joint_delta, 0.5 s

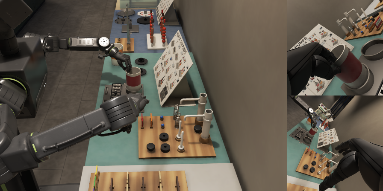R joints 132 75 -118 92 148 -70 -58, 475 -303 411, 11 32 -94, 30 89 34, 81, tips 13 -10 103, 18 89 104, 3 90 105, -11 90 102, -24 88 86. L joints -17 66 12 92 116 -43 -60, 475 437 128, 32 -23 -92, -78 49 -39, 0, tips 12 -34 103, 20 -42 105, 5 -43 105, -9 -36 47, -18 -35 42. Torso joints 754. Base. Camera 458 -961 957, 6 81 -58, 100 -8 -1

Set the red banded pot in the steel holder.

Rt500500500i500500500m500500500r500500500l500500500 L503494492493504502486500t507463474i494519489m497522484r500500500l500500501
